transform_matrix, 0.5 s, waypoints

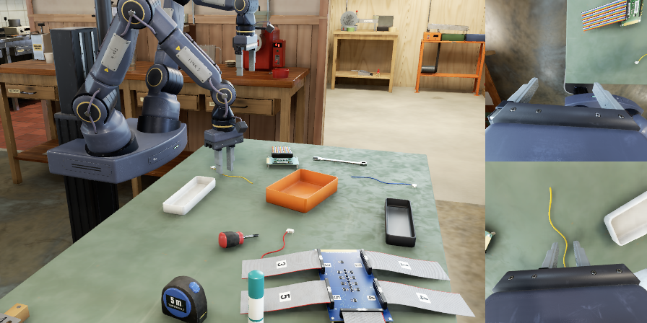R 449 -131 25, 0 1 -100, -45 -89 -1, 30. L 371 248 256, 0 0 -100, 0 -100 0, 110. Base. Camera 964 -1294 496, -35 88 -33, 93 36 0
right matrix: 0.892 -0.452 0.002 0.449 -0.452 -0.892 0.006 -0.131 -0.001 -0.006 -1.000 0.025; gripper: 0.030
left matrix: 1.000 0.000 -0.002 0.371 0.000 -1.000 -0.001 0.248 -0.002 0.001 -1.000 0.256; gripper: 0.110
base: 0.000 0.000 0.000

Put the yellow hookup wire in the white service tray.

right matrix: 0.888 -0.459 0.000 0.444 -0.459 -0.888 0.005 -0.130 -0.002 -0.005 -1.000 0.019; gripper: 0.013
left matrix: 1.000 0.000 -0.001 0.371 0.000 -1.000 0.000 0.248 -0.001 0.000 -1.000 0.256
